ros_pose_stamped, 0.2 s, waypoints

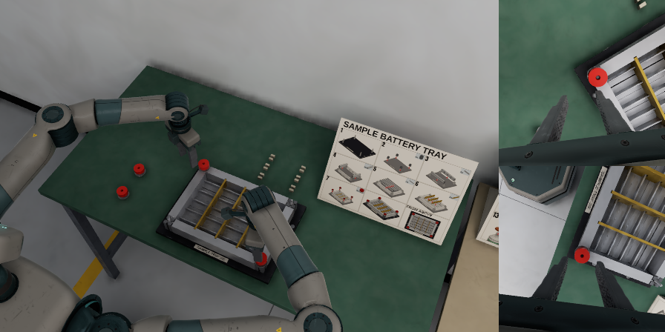R 508 -379 155, 1 0 -100, 97 22 1, 53. L 726 -6 113, 1 0 -100, -40 -92 -1, 53. Base. Camera -57 -667 1455, 51 28 -81, 44 -90 -3
right_pose: {position: {x: 0.5081, y: -0.3785, z: 0.1548}, orientation: {x: 0.624, y: 0.782, z: 0.004, w: 0.004}}
right_gripper: {position: 0.0535}
left_pose: {position: {x: 0.7259, y: -0.0062, z: 0.1130}, orientation: {x: -0.979, y: 0.205, z: -0.004, w: 0.002}}
left_gripper: {position: 0.0531}
base: {forward: 0.0000, left: 0.0000, turn_left: 0.000}

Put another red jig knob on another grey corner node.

right_pose: {position: {x: 0.5071, y: -0.3787, z: 0.2224}, orientation: {x: 0.525, y: 0.851, z: 0.000, w: 0.002}}
left_pose: {position: {x: 0.7008, y: 0.0656, z: 0.1012}, orientation: {x: -0.987, y: 0.159, z: 0.000, w: -0.001}}
base: {forward: 0.0001, left: -0.0001, turn_left: 0.000}
